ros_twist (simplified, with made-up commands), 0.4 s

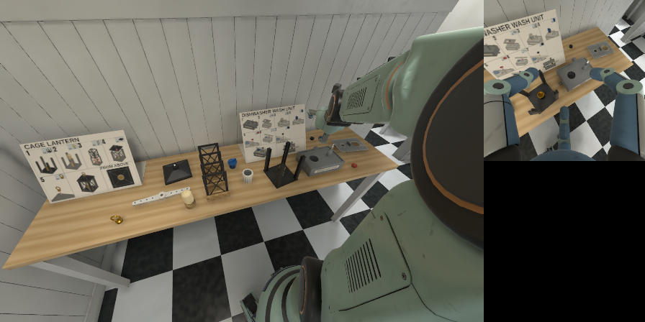R 342 -360 391, 50 -59 -63, -86 -40 -31, 89, tips 0 -53 147, 45 26 146, -45 26 146. Base. Camera 41 170 724, 61 -36 -71, -50 -86 0

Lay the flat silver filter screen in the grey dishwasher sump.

twist: {linear: {x: 0.000, y: 0.000, z: -0.001}, angular: {x: 0.00, y: 0.00, z: 0.00}}
gripper: {position: 0.090}
thumb: {thumb_x: 0.000, thumb_y: 0.000, thumb_z: 0.000}
index: {index_x: 0.000, index_y: 0.000, index_z: 0.000}
middle: {middle_x: 0.000, middle_y: 0.000, middle_z: 0.000}
cmd_vel: {linear: {x: 0.016, y: -0.058}, angular: {z: -0.014}}
